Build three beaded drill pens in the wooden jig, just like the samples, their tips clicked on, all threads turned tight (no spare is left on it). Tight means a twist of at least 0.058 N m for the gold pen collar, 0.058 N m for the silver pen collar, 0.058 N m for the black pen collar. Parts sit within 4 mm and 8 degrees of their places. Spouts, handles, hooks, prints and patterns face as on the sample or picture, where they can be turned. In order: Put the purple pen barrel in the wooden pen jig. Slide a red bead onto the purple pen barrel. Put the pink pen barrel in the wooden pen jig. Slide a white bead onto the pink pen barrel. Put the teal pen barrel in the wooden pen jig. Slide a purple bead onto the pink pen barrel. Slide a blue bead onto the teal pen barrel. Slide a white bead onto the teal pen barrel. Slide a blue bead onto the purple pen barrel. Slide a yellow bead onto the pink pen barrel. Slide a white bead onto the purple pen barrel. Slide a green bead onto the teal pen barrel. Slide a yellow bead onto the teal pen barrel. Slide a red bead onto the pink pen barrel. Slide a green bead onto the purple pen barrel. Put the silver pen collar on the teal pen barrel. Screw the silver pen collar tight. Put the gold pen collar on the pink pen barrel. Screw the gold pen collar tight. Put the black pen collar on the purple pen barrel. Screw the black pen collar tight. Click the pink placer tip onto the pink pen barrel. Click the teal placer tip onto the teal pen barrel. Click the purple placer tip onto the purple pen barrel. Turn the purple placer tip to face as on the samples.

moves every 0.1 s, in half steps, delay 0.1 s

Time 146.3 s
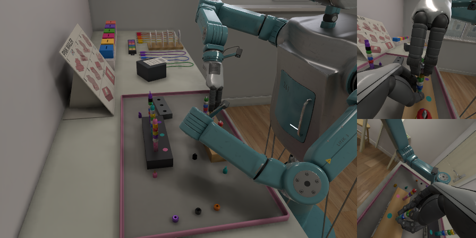C533 R534603430499600500474500403005t516537623i523555624m506560625e536544526 L533621430561567542557500418007t515464624i523443624m507441624e576610355

R500498498500584498500
R498500498498596500500t500511497
R498500500498608500500t500512496m500491496e494472418
R500498500498614500500
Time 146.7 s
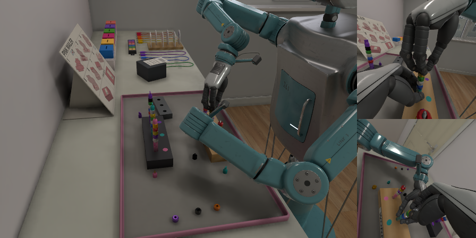C533 R534603430500600500420500441005t516537623i523554624m507559625e535538515 L533621430561567542557500418007t515464624i523443624m507441624e576609355

R500500500500616500500i500496498m499490496e501476387 Le500500500
R500500500500616500500
R500500498502616500500t500509497i499497499m499493497
R502500498502616498500t500503499i499500500m500498499e517496401 Le500500500
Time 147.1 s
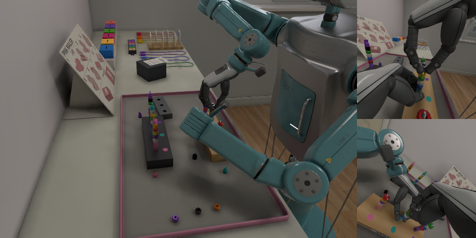C533 R534602430500600499402500519004t516537623i523553624m506559625e536536492 L533621430561567542557500418007t515464624i523442625m507441624e576609355

R502500500500600498500t500499500i500501501m501501500
R500498500500522500500t500499500i500502500m501501500e514480480
R500500500500438500500t500498500i500502500m500502500
R500500502500394500500t500498500i500503500
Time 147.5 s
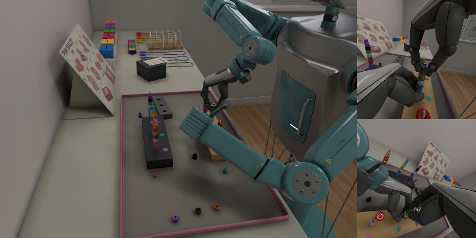C533 R534603430500600500408500538009t516535624i523556625m507561626e538533487 L533621430561567542557500418007t515464624i523442625m507441624e576610355

R502500502500386500500t500494500i500507500m500505499
R502500500500386500500t499495500i500509500
R500500500498386500500i500509500m500503500
R500500500498384500500t499498501i500505501e500526614
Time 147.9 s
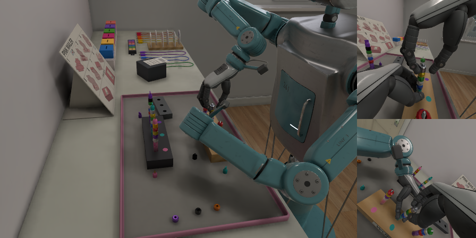C533 R534603430500600500405500469020t516530624i523564625m507566625e536534502 L533621430561567542557500418007t515464624i523443624m507441624e576610355

R500500500498386500500i500501501
R500498500498398502500
R498500500498410500500 L500500500
R498500500500418500500
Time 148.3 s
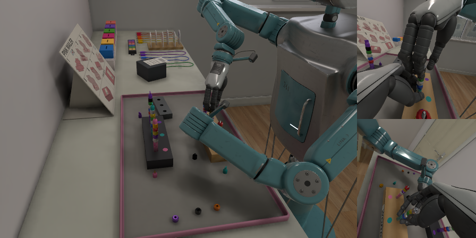C533 R534603430500600500460500408023t515528625i523566626m507566625e537540524 L533621430561567542557500418007t515464624i523443624m507441624e576610355

R498498500498420500500
R498498500498420502500e487566506
R498500500500416502500t500506500i501495500m500496500e480598488
R500502500502402500500m500495500e477596457
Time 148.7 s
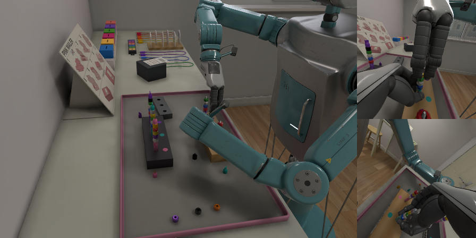C533 R534602430499600500517500401021t515529625i524565626m507565625e534553525 L533621430561567542557500418007t515464624i523443624m507441624e576609355

R502502500500408500500t500506500i500494500m500495500
R502500498498444500500t500501500i500494500m500495500
R500500500500496502500t500502499i500499500m499500500
R500502502502554502500t500507498i499498499m500499499
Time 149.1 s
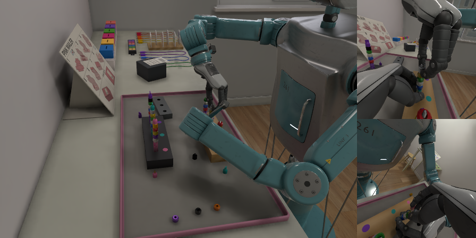C533 R534602430500600499556499417011t515533625i524559626m507560625e532562518 L533621429561567542557500418007t515464624i523443624m507441624e576610355

R500500502502590500500t501510497i499498498m500498498
R500498500500596500500e515450543
R500500498498590500500t501508497i500498499m499495498
R502500500498590500500t500509497i500498500m499494498e506470503
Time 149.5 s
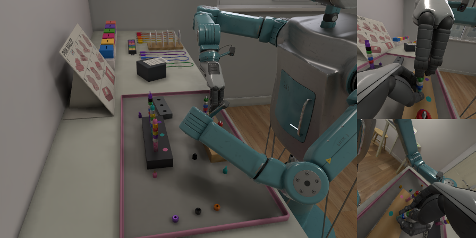C533 R534603430499600500500500400007t516537624i523556624m507561625e534555525 L533621430561567542557500418007t515464624i523443624m507441624e576610355

R502500500498594498500t500509497m499493497
R500498498498598498500t499510497i499497499m500492497
R498498498500606500500
R498498498500612500500t499510497m500491497
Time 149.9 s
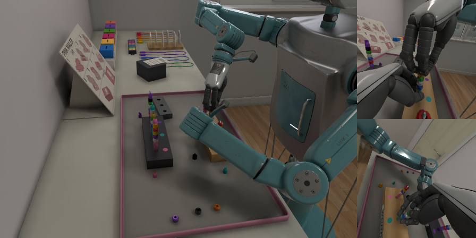C533 R534603430500600500430500429004t517539623i523554623m506561625e533549519 L533621430561567542557500418007t515464624i523443624m507441624e576610355

R498498500498614500500i500498499m500490496e494474395
R498500500500616500500t498511496
R500500500500616500500e510468386
R502500500500614500500e523452392
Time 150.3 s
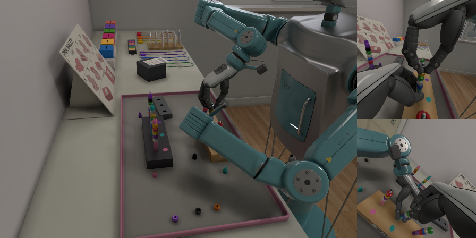C533 R534603430500600499400500492003t517539624i523554623m507561625e532546503 L533621430561567542557500418007t515464623i523442625m507441624e576609355

R500498500502614500500e527462401
R502498500502602500500
R502500500500560500500
hold
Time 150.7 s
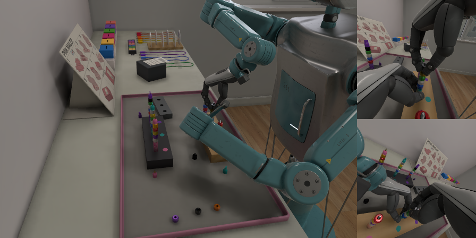C533 R534603430500600500422500562003t517539624i523554623m507561625e537540483 L533621430561567542557500418007t515464624i523442625m507441624e576610355

R500498500500502500500
hold
Lt501489496m499507498
Rt497510496i500499500m499491496 Lt500490497m499506498
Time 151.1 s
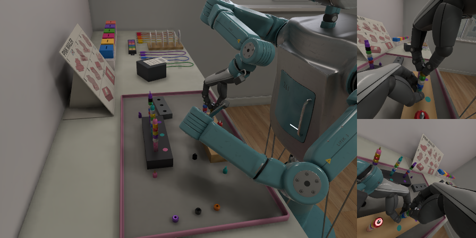C533 R534603430500600500424500565003t517539624i523554623m507561625e537541482 L533621430561567542557500418007t516464624i523442625m506441624e576610355

R500500500500492500500t499504498m500496498e503486505 Lt500496499i500502499m500503499
R496500497500480500500t500499500i500501500m501500500e507472509 Lt499500500i500499500m501500500
R496500497500450500500t500499500m500501500e507458528 Lt500501500i500499500m501499500
R498500498500418500500t500499500i500502500m500502500 Lt500501500i500498500m500498500
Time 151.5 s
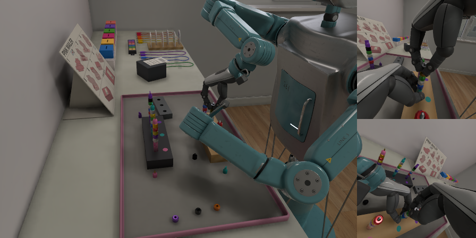C533 R533603429500600500414500551006t517537624i523554623m507562625e538536484 L533621430561567542557500418010t516465624i524441625m507440625e576609355

R500498502500398500500t500498500i500503500m500502500e490482581 L500500500t500502500i500498500m500498500
R500498502498390500500t500496500i500504500m500504500 L498500498t500504500i500496500m500496500
R500500500500390500500t499493500i500506501m500504500e490506606 Lt500505500i500495500m500495500
R500500500500390500500i501507502m500502500 Lt499500501i500499501m500500501
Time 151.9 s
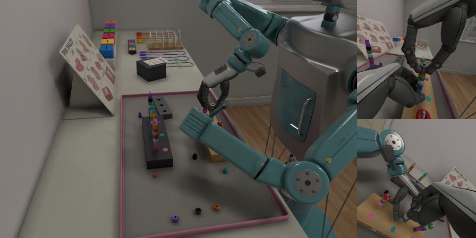C533 R533603429500600500403500477015t517533624i523559623m507566625e536534503 L533621429561567542557500418018t516469624i524437625m507436625e576609355

R500500500500390500500t498495501i501506502e500520606 Lt499496501i500503501m500504501
R500500502500390500500 Lt500495500
R500500502500400500500i500502500e508512568 Lt500493500i500506500m500506500
R498502500498412498500 Lt500494500i500506500m500506500
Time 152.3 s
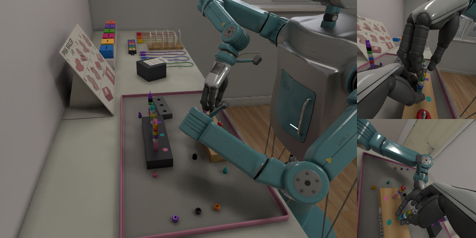C533 R534603430499600501447500415023t515528625i524565625m507566625e537538521 L533621429561567542557500418010t515465625i524440626m507440626e576609355

R496500497498420498500i500501500 Lt500500499i500507500m499501500
R498498500498422500500 Lt500495498i499503499m499503498
R498498500500422502500e485564504 Lt501488496i499504498m499505497
R500502500500418502500t500505500i500497500m500497500e479588490 Lt502481494i498505497m500508497
